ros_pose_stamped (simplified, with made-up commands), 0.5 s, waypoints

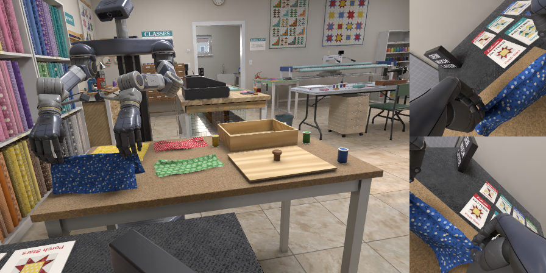R 748 -135 112, 0 0 -100, 99 11 0, 0, tips 15 38 123, 21 51 126, 4 51 125, -13 47 122, -28 49 109. L 747 64 112, 0 0 -100, -99 10 0, 0, tips 15 -43 123, 21 -55 125, 4 -54 124, -12 -51 121, -27 -53 109. Base. Camera 1497 207 360, -95 14 -28, 16 99 -5
right_pose: {position: {x: 0.7481, y: -0.1346, z: 0.1119}, orientation: {x: 0.668, y: 0.744, z: 0.000, w: 0.002}}
right_gripper: {position: 0.0000}
right_thumb: {thumb_x: 0.0146, thumb_y: 0.0380, thumb_z: 0.1234}
right_index: {index_x: 0.0213, index_y: 0.0510, index_z: 0.1255}
right_middle: {middle_x: 0.0040, middle_y: 0.0514, middle_z: 0.1245}
right_ring: {ring_x: -0.0126, ring_y: 0.0467, ring_z: 0.1219}
right_little: {little_x: -0.0280, little_y: 0.0493, little_z: 0.1094}
left_pose: {position: {x: 0.7473, y: 0.0644, z: 0.1121}, orientation: {x: 0.670, y: -0.743, z: 0.001, w: 0.001}}
left_gripper: {position: 0.0000}
left_thumb: {thumb_x: 0.0155, thumb_y: -0.0426, thumb_z: 0.1226}
left_index: {index_x: 0.0213, index_y: -0.0553, index_z: 0.1254}
left_middle: {middle_x: 0.0039, middle_y: -0.0539, middle_z: 0.1243}
left_ring: {ring_x: -0.0121, ring_y: -0.0510, ring_z: 0.1212}
left_little: {little_x: -0.0275, little_y: -0.0528, little_z: 0.1093}
base: {forward: 0.0000, left: 0.0000, turn_left: 0.000}

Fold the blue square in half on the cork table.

right_pose: {position: {x: 0.7504, y: -0.1344, z: 0.1356}, orientation: {x: 0.668, y: 0.744, z: 0.003, w: 0.006}}
right_thumb: {thumb_x: 0.0154, thumb_y: 0.0445, thumb_z: 0.1211}
right_index: {index_x: 0.0205, index_y: 0.0451, index_z: 0.1233}
right_middle: {middle_x: 0.0042, middle_y: 0.0505, middle_z: 0.1246}
right_ring: {ring_x: -0.0126, ring_y: 0.0466, ring_z: 0.1218}
right_little: {little_x: -0.0279, little_y: 0.0493, little_z: 0.1094}
left_pose: {position: {x: 0.7500, y: 0.0654, z: 0.1358}, orientation: {x: 0.669, y: -0.743, z: 0.004, w: -0.003}}
left_gripper: {position: 0.0002}
left_thumb: {thumb_x: 0.0164, thumb_y: -0.0475, thumb_z: 0.1207}
left_index: {index_x: 0.0208, index_y: -0.0509, index_z: 0.1240}
left_middle: {middle_x: 0.0040, middle_y: -0.0551, middle_z: 0.1237}
left_ring: {ring_x: -0.0121, ring_y: -0.0501, ring_z: 0.1212}
left_little: {little_x: -0.0273, little_y: -0.0533, little_z: 0.1093}
base: {forward: 0.0000, left: 0.0005, turn_left: 0.000}
